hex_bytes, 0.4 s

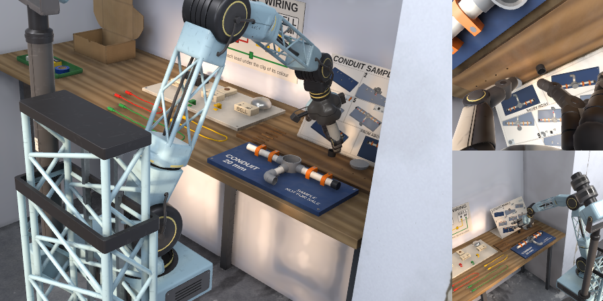R 364 804 1801, 34 90 26, -24 -18 95, 36, tips 0 -31 176, 30 125 157, 0 29 178, -30 122 159. Base. Camera 896, 2 43 90, 100 -5 0

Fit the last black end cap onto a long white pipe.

79B9F291D8577E54BDC1F800800800800800800800800800800800800800800800
